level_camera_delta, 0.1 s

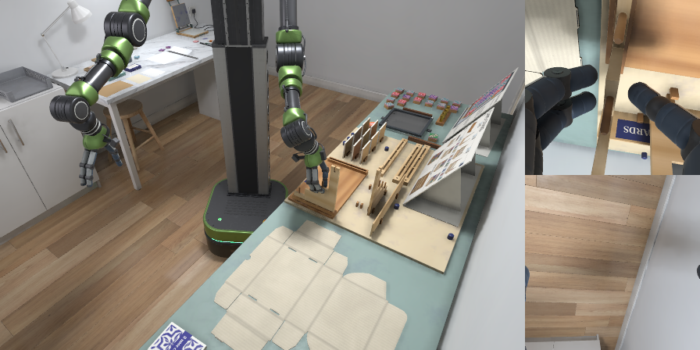R -525 667 891, -5 98 -18, -32 -19 -93, 126, tips 0 -75 146, 12 74 147, -12 74 147. L 186 790 942, 25 92 -29, 58 10 81, 23, tips 0 21 146, 12 -20 146, -12 -20 147. Base. Camera 914, -2 61 79, 100 3 0

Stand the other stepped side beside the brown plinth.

R500500500 L504468506501504500501t500500500i500500500m500500500 B500500500
